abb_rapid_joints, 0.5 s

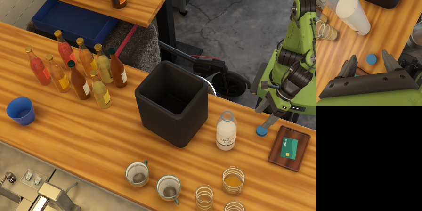R joints 2 2 29 124 40 30 -123, 379 -5 85, 47 -36 -81, -80 -57 -20, 73. Torso joints 342. Camera 1256 146 1526, -45 -32 -84, -45 89 -10
MoveAbsJ [2.0,2.0,29.2,123.8,39.6,30.2,-122.8], vmax, fine, tool0;
g_MoveTo 73.0;
Set_torso [342.2];

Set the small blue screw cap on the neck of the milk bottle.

MoveAbsJ [-4.4,8.4,33.1,125.3,51.6,26.0,-132.9], vmax, fine, tool0;
